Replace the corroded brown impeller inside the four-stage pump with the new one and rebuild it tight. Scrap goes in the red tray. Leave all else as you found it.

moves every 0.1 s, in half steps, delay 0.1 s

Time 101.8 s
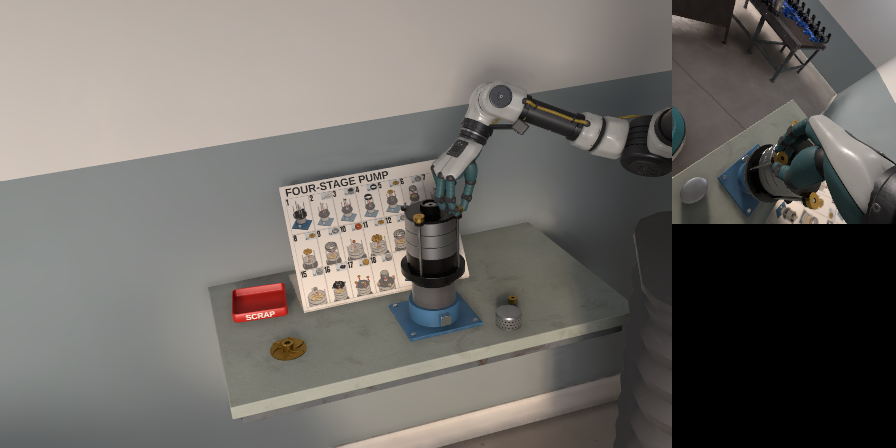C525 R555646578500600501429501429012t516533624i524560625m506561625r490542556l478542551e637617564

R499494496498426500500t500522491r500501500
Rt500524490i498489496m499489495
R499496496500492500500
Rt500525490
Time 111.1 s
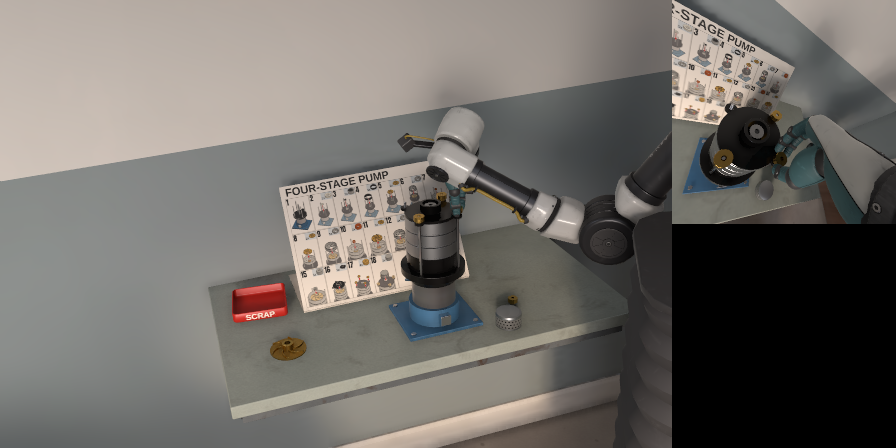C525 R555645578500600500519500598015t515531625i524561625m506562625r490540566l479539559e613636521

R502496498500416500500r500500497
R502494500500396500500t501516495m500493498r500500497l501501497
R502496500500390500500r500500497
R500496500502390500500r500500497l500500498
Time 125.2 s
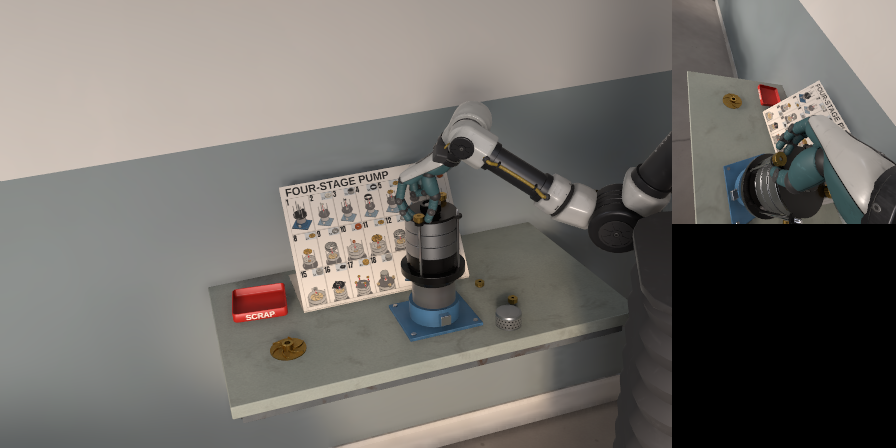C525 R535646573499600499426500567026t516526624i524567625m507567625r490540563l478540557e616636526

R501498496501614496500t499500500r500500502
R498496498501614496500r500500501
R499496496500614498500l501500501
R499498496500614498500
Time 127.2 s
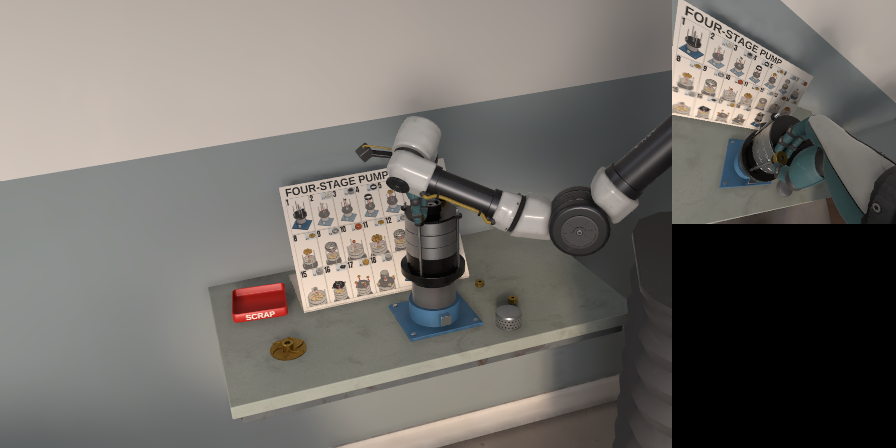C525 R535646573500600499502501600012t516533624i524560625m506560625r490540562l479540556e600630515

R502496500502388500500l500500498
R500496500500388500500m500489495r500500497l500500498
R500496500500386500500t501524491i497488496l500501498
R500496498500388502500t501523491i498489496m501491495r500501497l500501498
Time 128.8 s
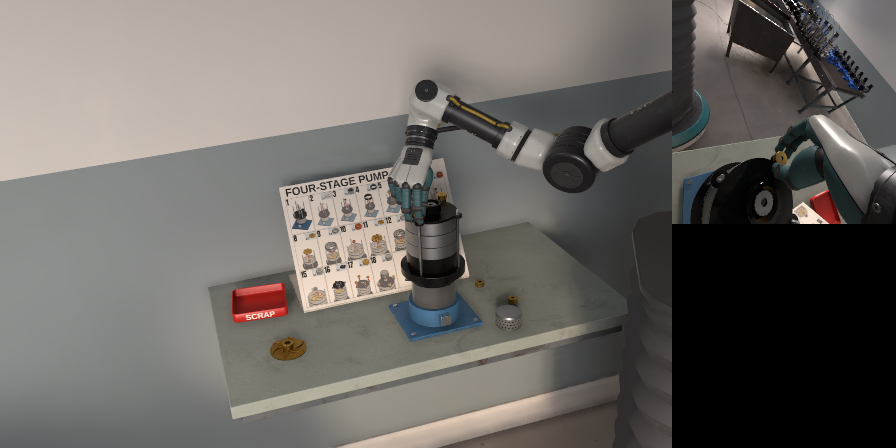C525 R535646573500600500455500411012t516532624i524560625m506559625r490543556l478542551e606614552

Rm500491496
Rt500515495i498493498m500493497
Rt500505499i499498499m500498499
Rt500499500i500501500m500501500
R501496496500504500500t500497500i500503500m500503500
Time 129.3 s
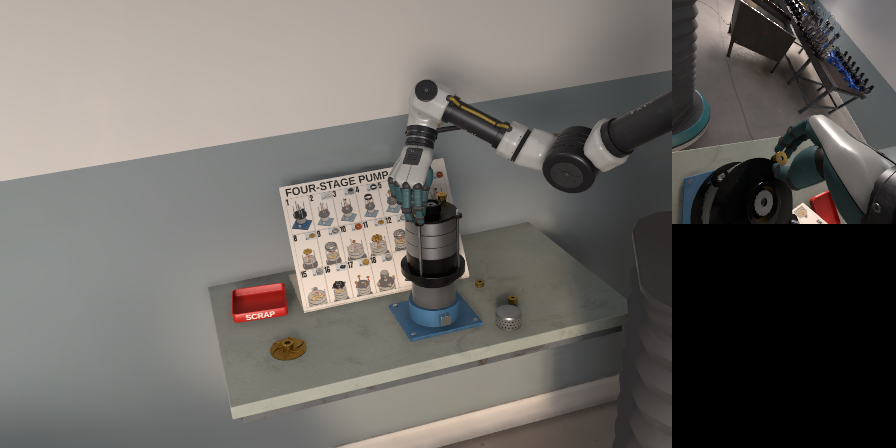C525 R535646573500600500455500411013t515532624i524560625m506560625r490543556l478542551e605614551

R501496496500516500500t500495500i500505500m500505500
R502496498500550500500t500495500i500507500m500508500r500500503l501498502
R502498498500586500500t500496500i500505500m500506500r500499504l500499503
R504496499500608500500t500498500m500503500r500498507l501498506
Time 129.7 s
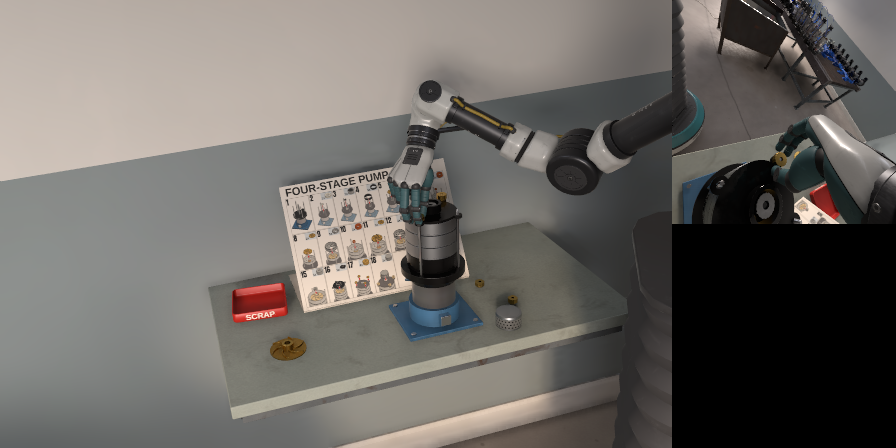C525 R535646573500600500437500422025t515526624i524566625m506566625r490542557l479541552e614620552

R503496496500614500500r500499504l500499505
R501496496500614500500t500501500r500500504l500499502
R499498494500612502500r500500502l500500502
R499498496500614502500r500500502
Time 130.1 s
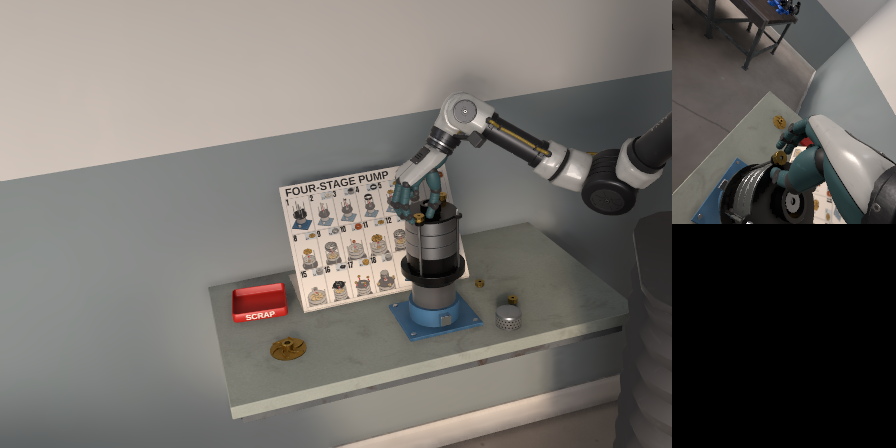C525 R535646573500600500401500487027t515525624i524568625m506568625r490541563l478539557e624630545

R498498498500614500500r500500502
R500498498500614498500r500500502l500500501
R501498496500614498500
R501498496500616498500r500499501l501500501
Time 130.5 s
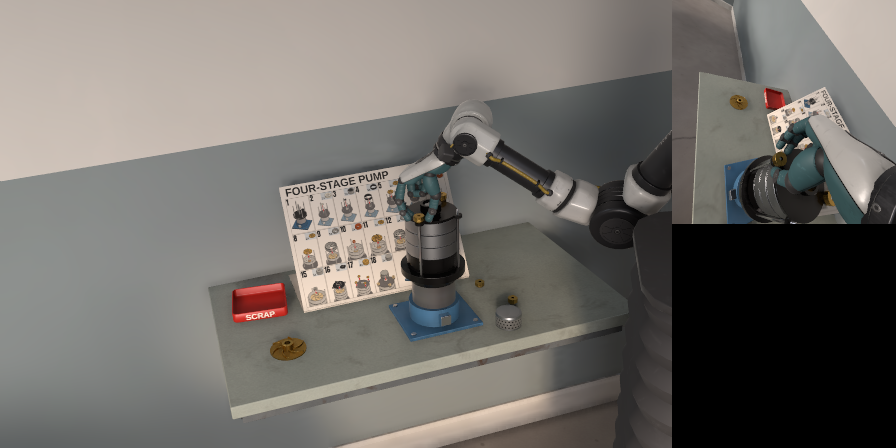C525 R535646573499600499419500559027t515526624i524568625m506568625r490541565l478539559e616636526

R499498496500616498500
R499498496501614496500
R499498496501612496500
R501498496500614498500
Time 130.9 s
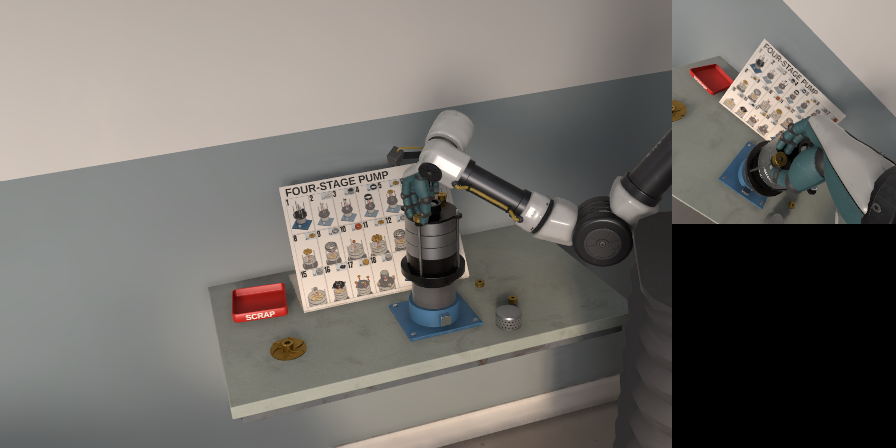C525 R535646573499600500483500599027t515526624i524568625m506568625r490540566l479539559e602631515

R501496496500608498500
R507498497500572498500
R506496499m500503501
hold
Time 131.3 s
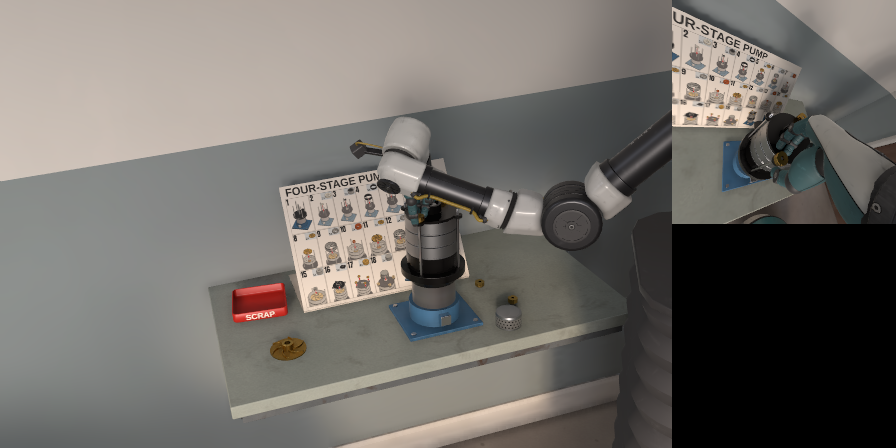C525 R534646573499600501542499591025t515526624i524568625m506565624r490540566l479539559e592624515

Rm500505502
R502498498498500500500
Rm500506502
Rm500507502
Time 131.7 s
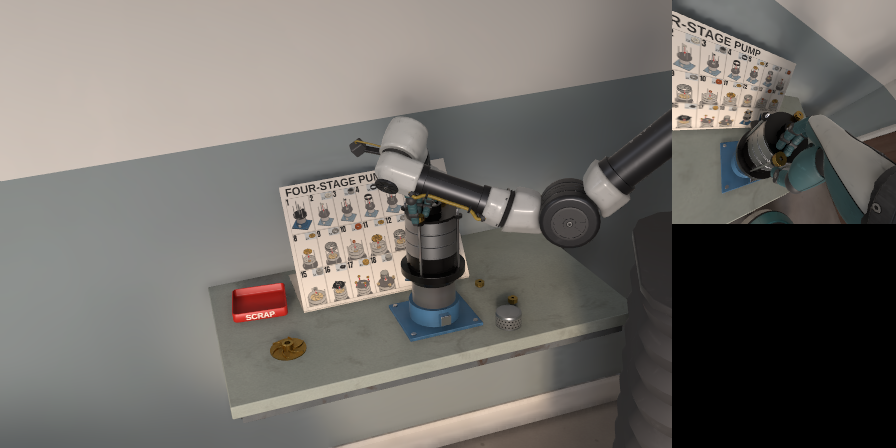C525 R535646573499600501543500590025t515526624i524568625m506565625r490540566l479539559e592624516

Rt500505500i500496500m500497501
R502498498498500500500
Rt500505500i500496500m500495500
Rt500502500i500496500
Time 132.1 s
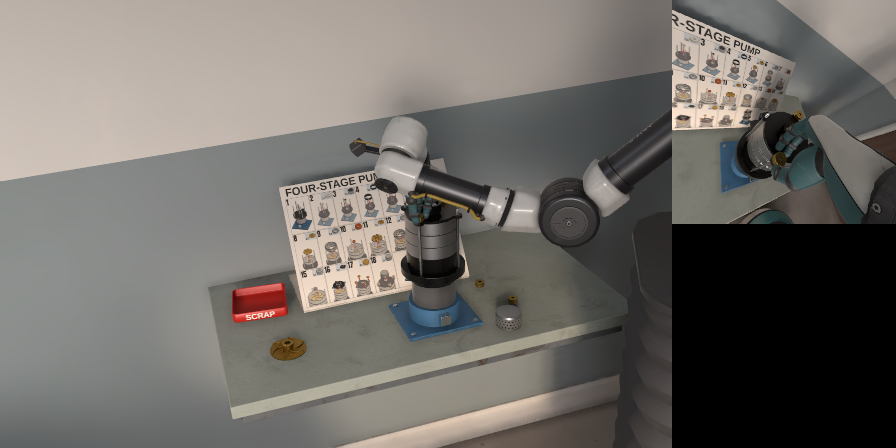C525 R535646573500600500543500590018t515529625i524564625m506562626r490540566l479539559e592623516

R501498496500494500500t500499500i500496501
R501496496500488500500t501510497i499497499m500495498r500500499
R501498496500462500500t502520493i498493497m499491496r500500497l500500497
R500498498500428500500t502521493m499491496
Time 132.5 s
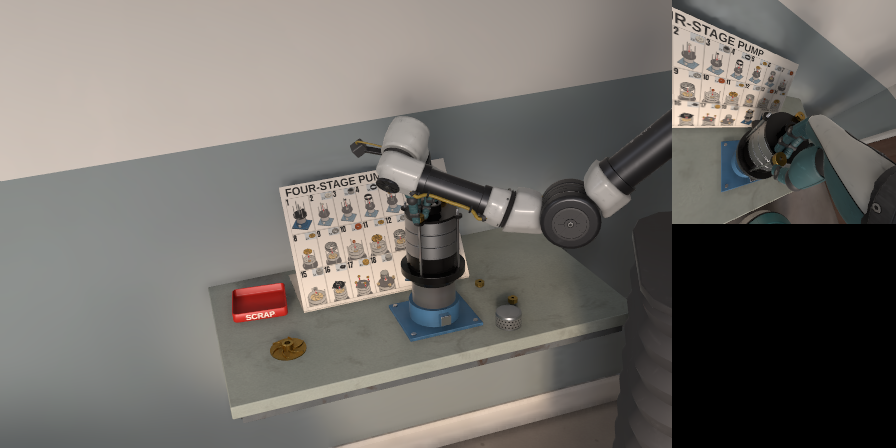C525 R535646573500600500533501594014t516532624i523561625m506560625r490540565l479540559e594625515

R500496498502400500500i499492497m499490495r500500497
R502496498502390500500t501519494m500490496r500500497l501500498
R502496498500388500500t501521493i499491497m500489496r500500497l501501498
R500496498500388500500t501524491i498490496m500488495r500500497l501501498
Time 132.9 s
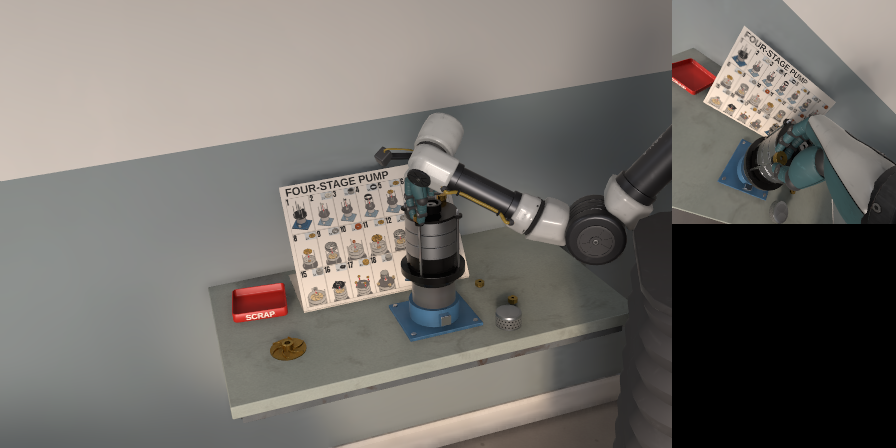C525 R535646573500600500465500594012t516533624i524561625m505559625r490540561l479540555e607634517

R500496498500388500500t501526490i498489496m500487494r500500497l500500498
R500496498500386500500l500500498
R500496498500386500500r500501497l500500498
R500496498500388502500t500525490m500488494l500501498
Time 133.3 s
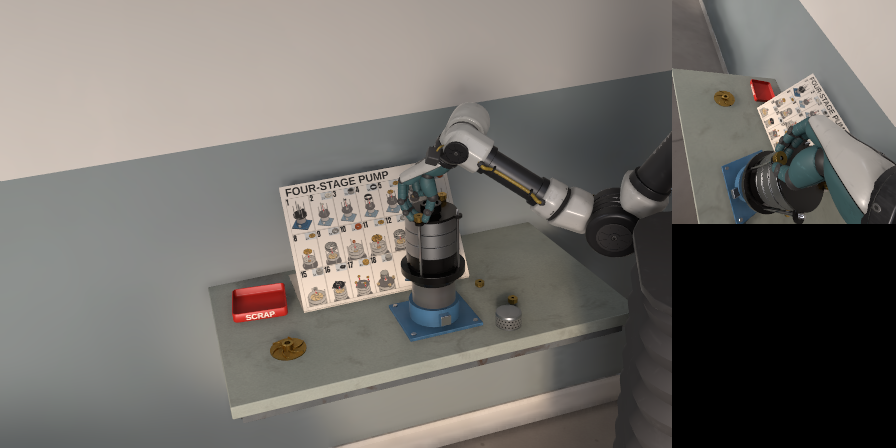C525 R535646573501600501410500543012t516533624i523560624m506559625r491540558l479540553e619635532

R500496498500388502500
R501496496498388500500t499523491i499491497m500489495r499501499
R501496496498386500500t499521492l500501499
R501496496498388500500i498492497r499501499
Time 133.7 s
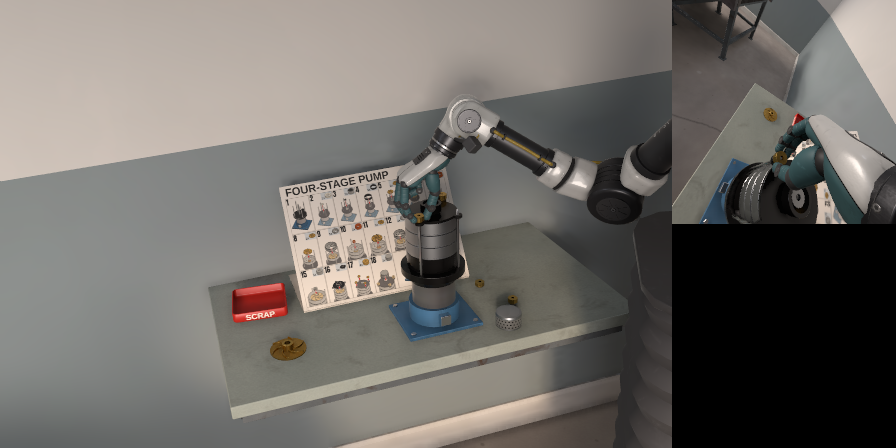C525 R535646573500600501405500470012t515533624i524560624m507560625r490541557l479541551e622627549

R500496498498386500500t501520493r500502499
R500496498500388500500t501519493i498493498m499489495
R501496496500410500500
R501496494500450502500
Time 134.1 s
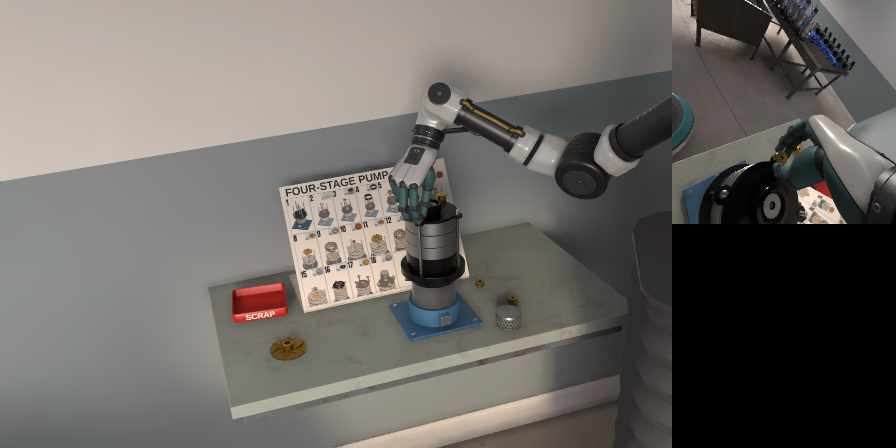C525 R535646573500600500448500414012t515533624i523561625m506560625r490543556l478542551e607616552

Rt500520493
R503496496500498500500
hold
hold
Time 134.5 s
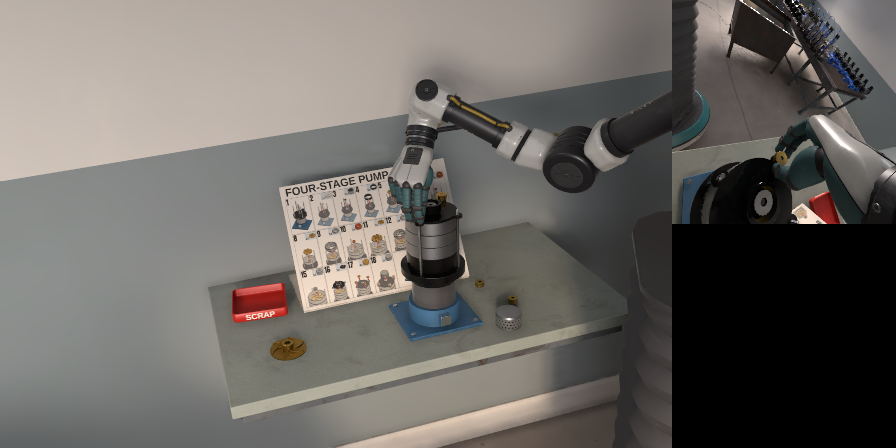C525 R535646573500600500455499411012t515532624i523560625m506559625r490543556l478542551e605614551

Rt500516495i499494498m500492496
Rt500505499i500498500m500497499
R501496496500504500500t500499500i500501500m500501500
R501496496500516500500t500497500i500503500m500503500
R502496498500550500500t500496500i500506500m500505500
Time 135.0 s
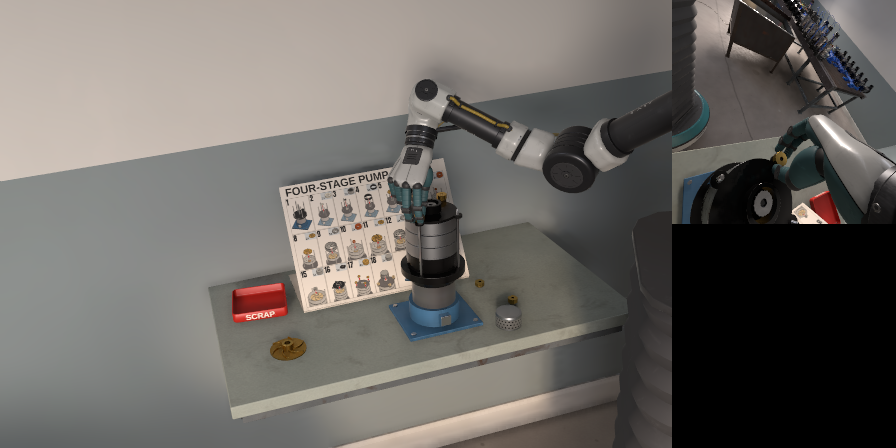C525 R535646573500600500452500413017t515529625i523561625m506561625r490543556l478542551e606615552

R502498498502586500500t500495500i500508500m500508500r500498504l500498504
R504498499500608500500i500504500m500506500r500499504l500499503
R503496496500614500500t500498500r500498507l501498506
R501496496500612500500r500500504l500499503
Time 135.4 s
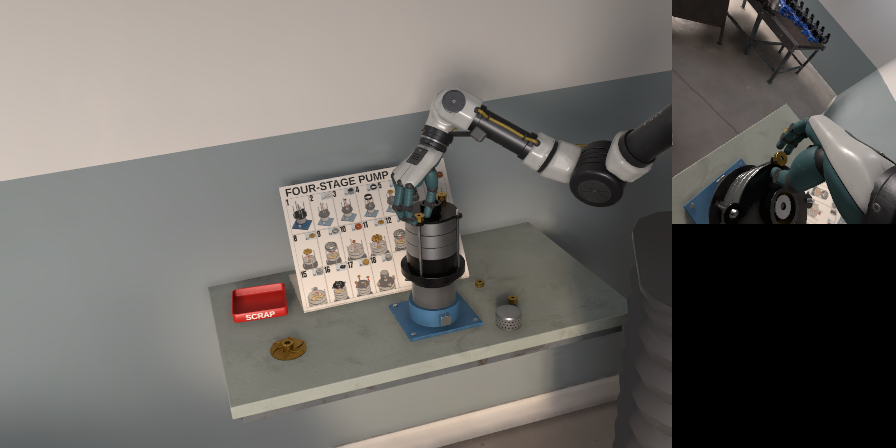C525 R535646573500600500408500460028t515525624i523568625m506568625r490541560l478540554e621625550

R499496494500612502500t500501500r500500504l500500503
R499498496500614502500r500500502l500500502
R498498498500614500500r500500502
R498498498500616498500
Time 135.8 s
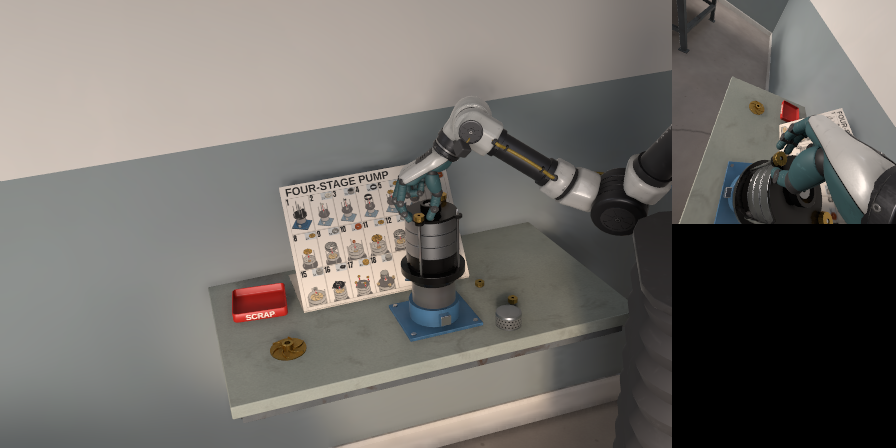C525 R535646573499600499406499534027t515526625i523567625m506568625r490541564l478540558e622635536

R500498498500614498500r500499501l500500501
R501498496500614498500r500499501
R501498496500614498500
R499498496500612498500r500500501
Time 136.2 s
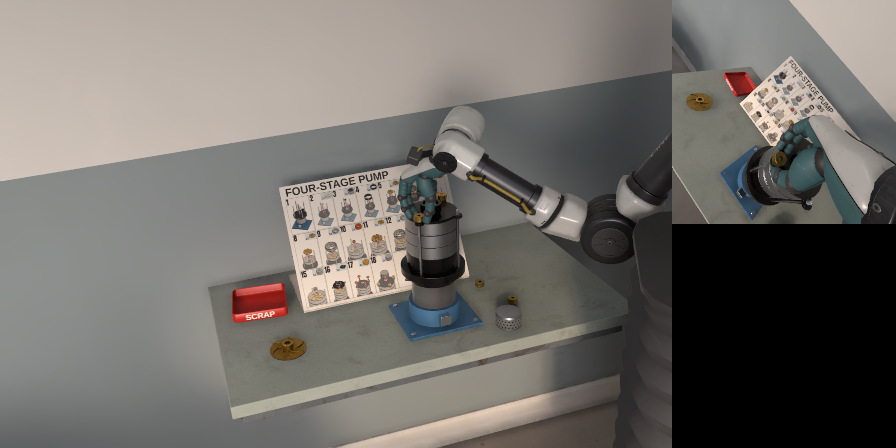C525 R535646573499600499456500590027t515526625i523567625m506568625r490540565l478540559e609635518

R501498496501614496500l501499501
R501498496499614496500
R501496496500608498500
R505498497500572498500
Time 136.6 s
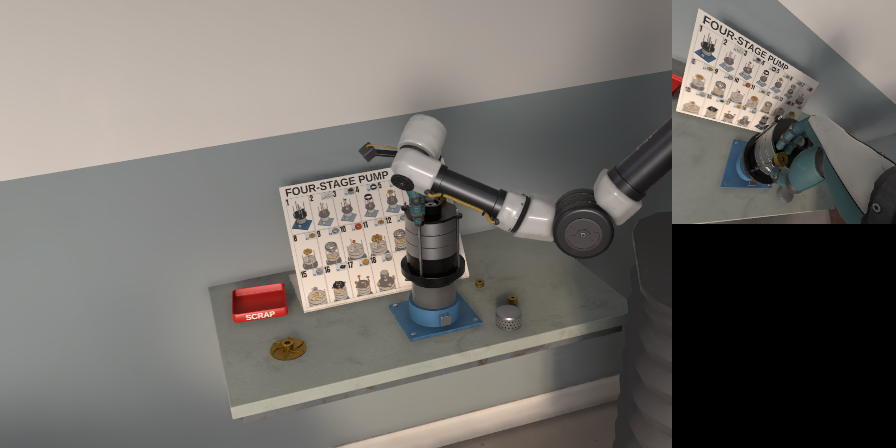C525 R534646573499600500529500596025t515526624i523567625m506566624r490540566l479539560e595626515

R506496499500532498500
hold
Rm500504502
Rm500505502
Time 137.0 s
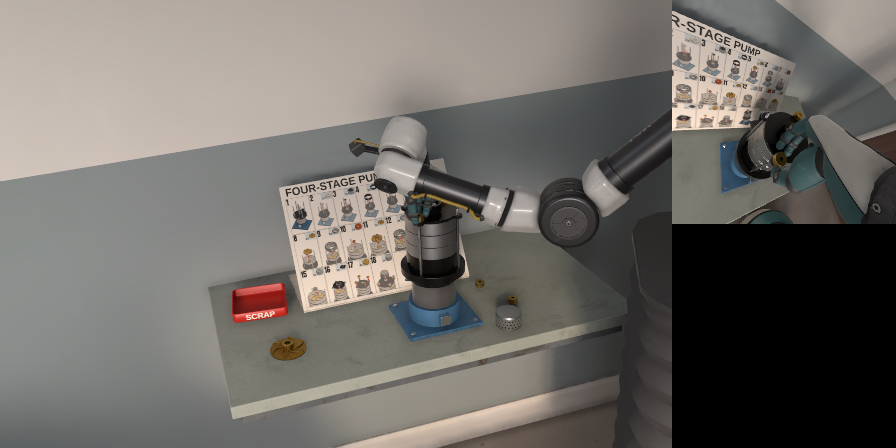C525 R535646573500600501543499590025t515526624i523567625m506565624r490540566l479539560e592623516

Rt500506500i500497501m500498502
R500500498498500500500m500496501
Ri500496500m500495500
Rt500501500i500494500
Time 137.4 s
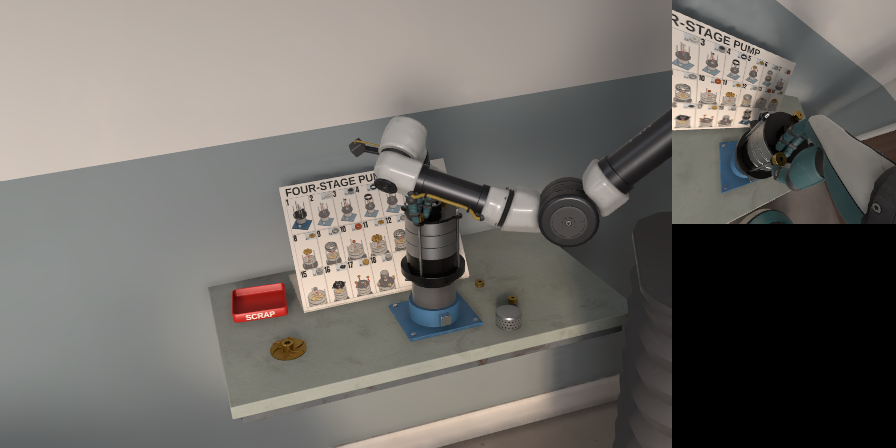C525 R535646573500600500543500590018t515530625i523564626m506562626r490540566l479539560e592623516

R501496496500494500500t501508498i500496499m500496498r500500499l500500499
R501496496500486500500t502519494i499492497m500492496r500500497l500500498
R501496496500462500500t503528489i498489495m499488494l501500497
R502496498500428500500t503527489m499488494r500500497
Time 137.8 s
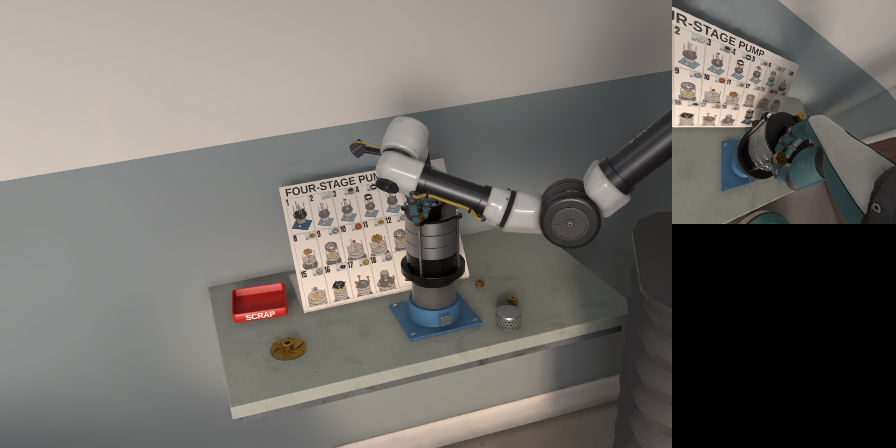C525 R535646573500600500533500594013t515532624i523560625m506561625r490540564l479539558e594625515

R502496498500402500500t502527489i498489496m499486494r500500497l501501497
R502496498502390502500r500500497
R502496500502386502500i498488496r500500497l500500498
R502496500502386500500m500488494r500500497l500500498
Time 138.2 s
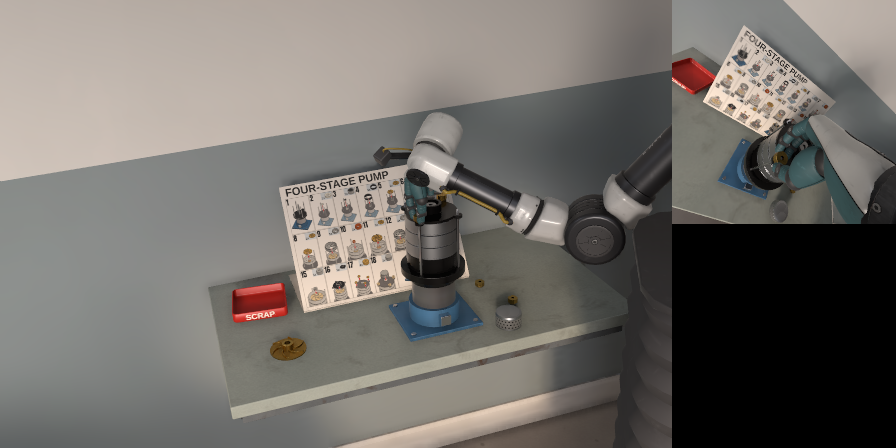C525 R535646573500600500465500594012t516533624i523560625m505559625r490540561l479540555e607634517

R500496500500386500500t501525490i498489496l500500498
R500496498500388500500t501524491m501490495r500501497l500501498
R500496498500388500500t501522492i499490497l500501498
R500496498500388500500t500521492i499491497m501491496
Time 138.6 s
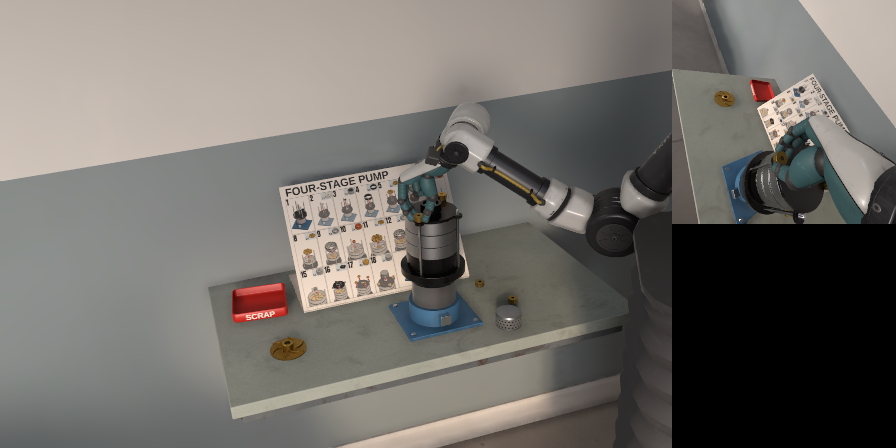C525 R535646573500600501410500543012t516533624i523560625m506560625r491541558l479540552e619635532

R500496498498386502500r499501499l500501499
R500496498498388500500t500520493i498492497m499491496
R500496498498388500500t500519493r499501499l500501499
R500496498498386500500t500518494r500501499
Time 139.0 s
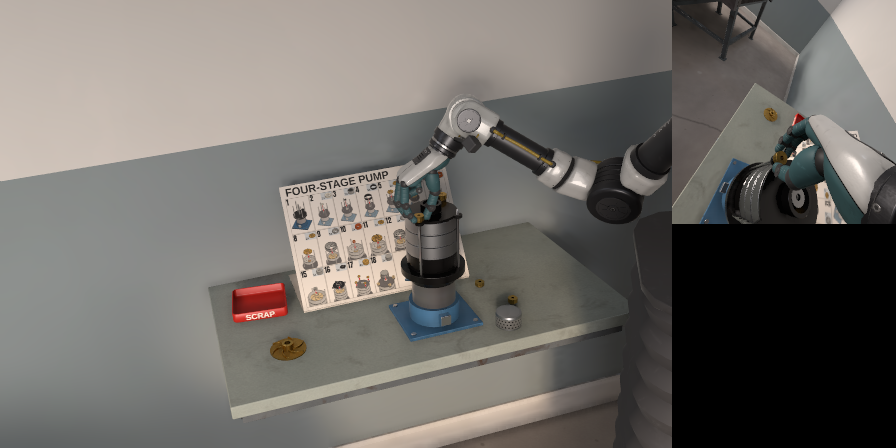C525 R535646573501600501405501469012t515533624i524560625m506560625r490542557l478541551e622627549

R500496498498388500500
R500496498498388500500t500520493i499491497m500490496r500501499
R501496496498408500500t500521492
R501496496498448502500i498490497
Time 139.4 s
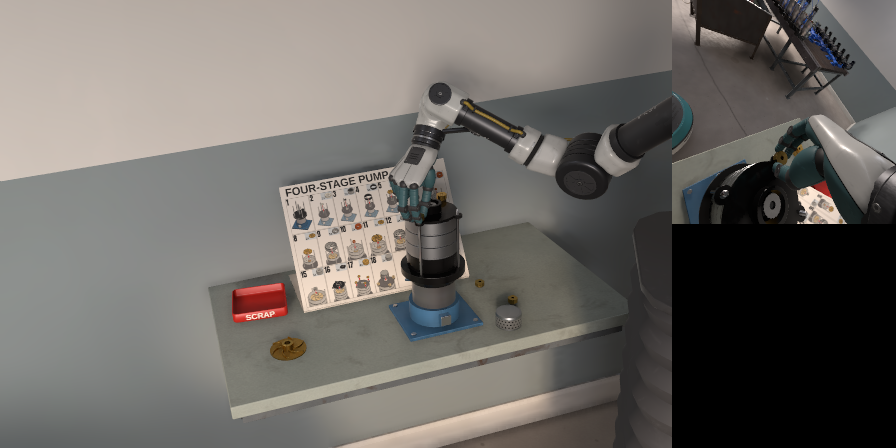C525 R535646573500600500449500414012t515533624i524560625m506560625r490543556l478542551e607616552

Ri498491497
hold
hold
R501496496500500498500t500515495i499493498m500493497
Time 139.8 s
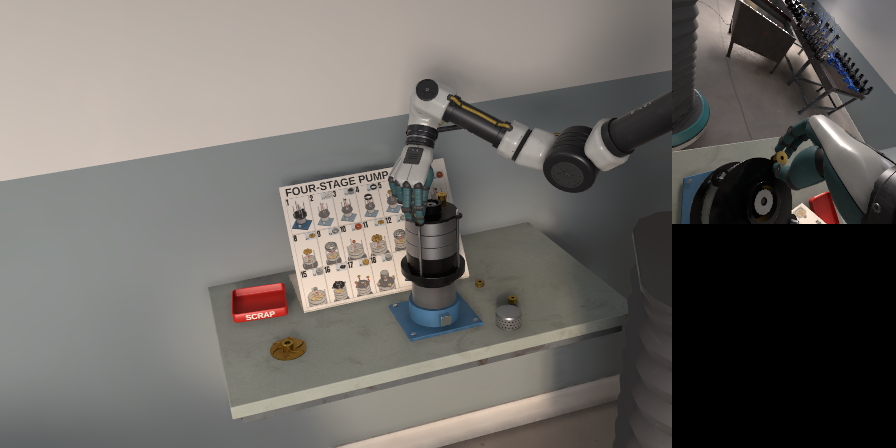C525 R535646573499600500455499411012t515533624i524560625m506560625r490543556l478542551e606614552

Rt500505499i499498499m500497499
R501496496500504498500t500499500i500501500m500501500
R501496496500516500500t500497500i500504500m500503500
R500496498500552500500t500496500i500505500m500505500
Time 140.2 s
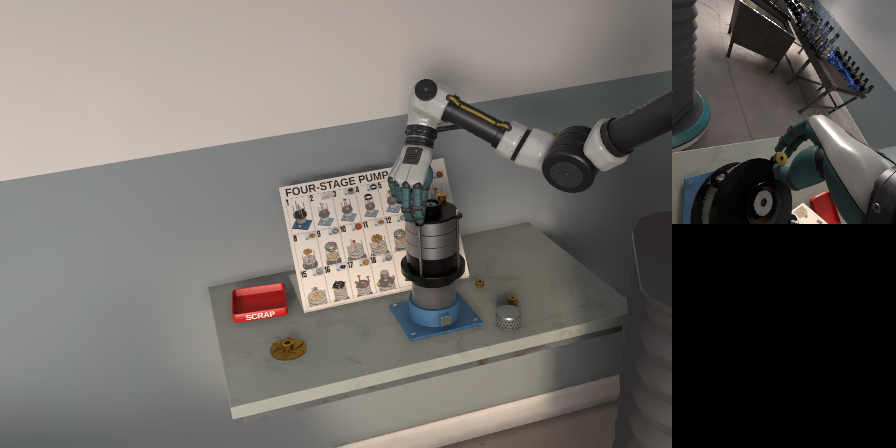C525 R535646573500600500452500412016t515530624i524562625m506561625r490543556l478542551e606615552

R502498498502588500500t500495500i500507500m500507500r500499504l500499504
R505496497500608500500i500504501l500499503
R503496494500614502500m501503500r500498507l501498506
R501496496500614502500t501500500r500499503l500500503
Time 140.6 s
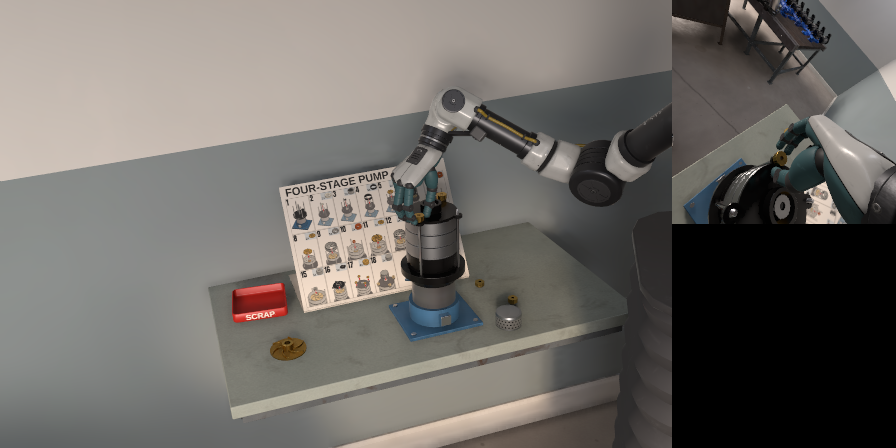C525 R535646573500600500409500460027t514526624i524568626m506568625r490541560l478540554e621625550

R499498496500612500500l500500503
R499498496500614500500r500500502l500500502
R499498496500614500500
R500498498500614500500
